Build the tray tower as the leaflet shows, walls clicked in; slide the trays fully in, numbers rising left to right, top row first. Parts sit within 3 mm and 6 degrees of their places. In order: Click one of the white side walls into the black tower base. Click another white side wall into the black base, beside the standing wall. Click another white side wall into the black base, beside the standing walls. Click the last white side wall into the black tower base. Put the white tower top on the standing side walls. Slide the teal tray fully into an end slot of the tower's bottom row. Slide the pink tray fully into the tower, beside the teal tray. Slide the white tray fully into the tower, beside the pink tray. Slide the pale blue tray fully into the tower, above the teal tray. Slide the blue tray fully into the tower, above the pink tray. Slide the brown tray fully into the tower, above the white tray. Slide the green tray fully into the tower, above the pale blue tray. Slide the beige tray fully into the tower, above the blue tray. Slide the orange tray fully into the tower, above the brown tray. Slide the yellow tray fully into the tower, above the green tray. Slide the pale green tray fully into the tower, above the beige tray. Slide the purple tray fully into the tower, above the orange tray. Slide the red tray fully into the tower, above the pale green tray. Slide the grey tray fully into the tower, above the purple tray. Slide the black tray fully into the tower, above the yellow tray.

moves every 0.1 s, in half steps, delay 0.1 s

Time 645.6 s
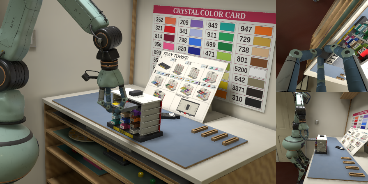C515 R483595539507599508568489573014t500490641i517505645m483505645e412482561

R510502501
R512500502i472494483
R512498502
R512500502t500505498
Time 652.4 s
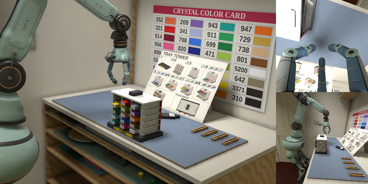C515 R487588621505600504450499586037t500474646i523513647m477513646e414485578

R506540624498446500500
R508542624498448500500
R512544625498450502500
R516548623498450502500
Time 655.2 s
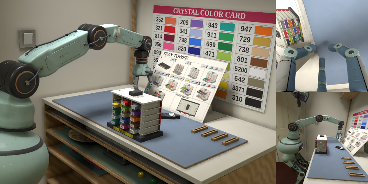C515 R510615677500600500400500499037t500474646i523513647m477513646e455539611

B501464500
B501463500
B501462500
B501462501
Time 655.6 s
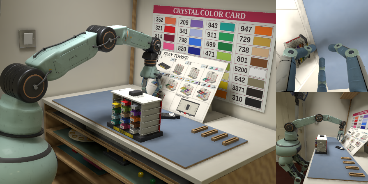C515 R520615665500600500400500499037t500474646i523513647m477513646e465539599

B501461501
B500461500
B500462500
B501463500
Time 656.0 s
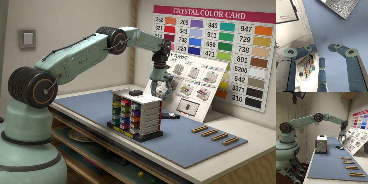C515 R532615652500600500400500499037t500474646i523513647m477513646e476539586

B501464500
B501465500
B501467500
B500470500
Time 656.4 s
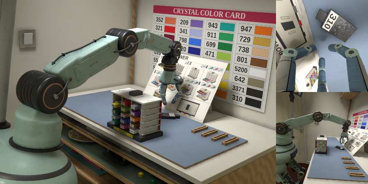C515 R542615641500600500400500499037t500474646i523513647m477513646e487539575

B500471500
B501474500
B501477500
B500480500
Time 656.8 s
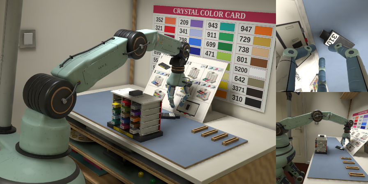C515 R550615632500600500400500499037t500474646i523513647m477513646e496539565

B500483500
B500486500
B500489500
B500493500
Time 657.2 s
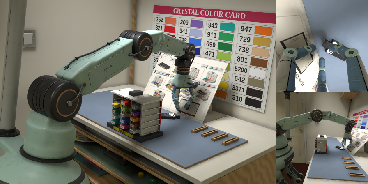C515 R555615626500600500400500499037t500474646i523513647m477513646e501539559

B500496500
hold
hold
hold
R504504499
